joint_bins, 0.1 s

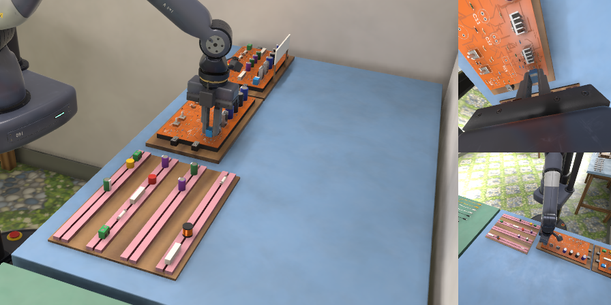R joints -30 52 77 0 51 108, 502 252 53, 0 -1 -100, 98 20 -1, 15. Torso joints 514. Base. Camera 1107 -740 696, -41 75 -52, 85 52 6

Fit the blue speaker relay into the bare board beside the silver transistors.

128 129 128 128 127 128 1 128 128 128 128
